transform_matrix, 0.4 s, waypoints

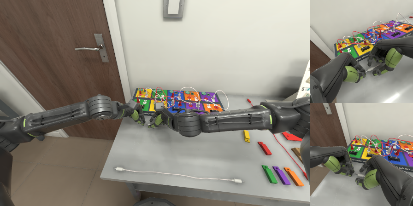R 438 60 38, 0 63 -78, 100 -3 -3, 10, tips 15 29 125, 15 66 126, 7 43 74, -9 40 66, -21 39 59. L 444 100 37, -4 -41 -91, -99 12 -1, 0, tips 14 -39 125, 17 -50 125, 6 -44 74, -9 -40 66, -21 -39 59. Base. Head 6 42. Camera 105 10 466, 74 7 -67, 10 -100 0
right matrix: 0.041 0.999 -0.001 0.438 0.776 -0.031 0.629 0.060 0.629 -0.027 -0.777 0.038; gripper: 0.010; thumb: 0.015 0.029 0.125; index: 0.015 0.066 0.126; middle: 0.007 0.043 0.074; ring: -0.009 0.040 0.066; little: -0.021 0.039 0.059
left matrix: -0.112 -0.993 -0.044 0.444 -0.906 0.120 -0.406 0.100 0.408 -0.006 -0.913 0.037; gripper: 0.000; thumb: 0.014 -0.039 0.125; index: 0.017 -0.050 0.125; middle: 0.006 -0.044 0.074; ring: -0.009 -0.040 0.066; little: -0.021 -0.039 0.059
base: 0.000 0.000 0.000
head: 0.100 0.733

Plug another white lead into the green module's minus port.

right matrix: 0.039 0.999 0.003 0.438 0.775 -0.032 0.631 0.059 0.631 -0.023 -0.776 0.036; index: 0.016 0.065 0.126; middle: 0.006 0.043 0.074; little: -0.021 0.040 0.059
left matrix: -0.100 -0.994 -0.048 0.444 -0.905 0.111 -0.411 0.099 0.414 0.002 -0.910 0.037; thumb: 0.015 -0.042 0.124; index: 0.017 -0.052 0.125; middle: 0.006 -0.044 0.073; ring: -0.009 -0.040 0.065
